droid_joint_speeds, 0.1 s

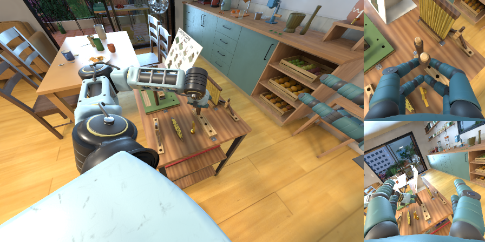R joints 39 25 -23 139 50 -63 128, 439 5 386, 58 81 -7, 73 -56 -38, 112, tips 19 -66 131, 19 66 131, -19 66 131, -19 -66 131. L joints 64 81 -63 135 -127 89 -7, 454 342 149, 50 29 -82, 51 -86 0, 14, tips 18 15 131, 19 -15 131, -19 -6 128, -19 6 128. Torso joints 645. Base. Head 49 50. Camera 103 59 540, 42 49 -77, 76 -65 0

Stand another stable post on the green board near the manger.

[0.00, 0.00, 0.00, 0.00, 0.00, 0.00, 0.00, 0.00, 0.000, 0.000, 0.000, 0.000, 0.000, 0.000, 0.000, 0.000, 0.000, 0.000, 0.000, 0.000, -0.03, 0.39, 0.06, -0.01, 0.12, 0.07, 0.31, 1.00, 0.000, 0.000, 0.000, 0.000, 0.010, 0.001, 0.000, 0.000, 0.000, 0.000, 0.000, 0.000, 0.000, 0.000, 0.000, 0.00, 0.00, 0.00]
